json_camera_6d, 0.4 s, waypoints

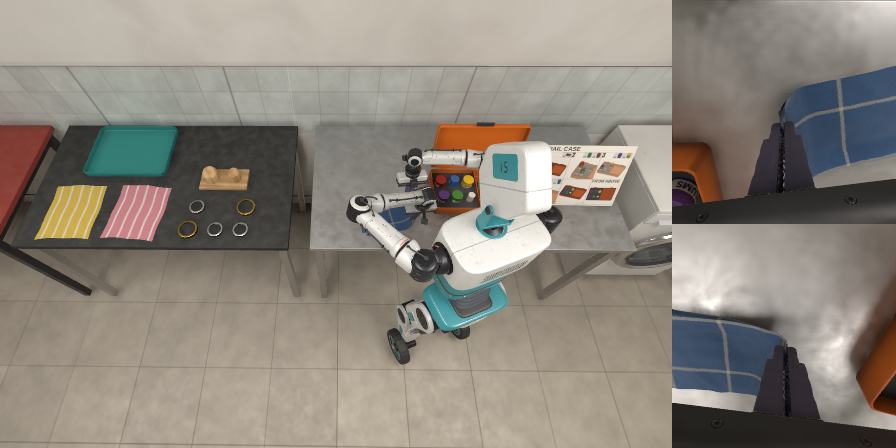R 343 -112 1741, 3 66 75, 99 -12 6, 3. L 357 -34 1698, -2 29 96, -99 12 -6, 3. Base. Camera 1530, -1 -48 -87
{"right": {"position": [0.343, -0.112, 1.741], "rotation": [-0.136, -0.743, 0.655, 0.990, -0.124, 0.064], "gripper": 0.003}, "left": {"position": [0.357, -0.034, 1.698], "rotation": [0.130, 0.949, -0.286, -0.991, 0.118, -0.060], "gripper": 0.003}, "base": [0.000, 0.000, 0.000]}

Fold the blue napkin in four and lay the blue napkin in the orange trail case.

{"right": {"position": [0.331, -0.139, 1.683], "rotation": [-0.115, -0.705, 0.700, 0.993, -0.109, 0.054], "gripper": 0.006}, "left": {"position": [0.341, -0.062, 1.642], "rotation": [0.112, 0.966, -0.232, -0.993, 0.102, -0.052], "gripper": 0.006}, "base": [0.000, 0.000, 0.000]}
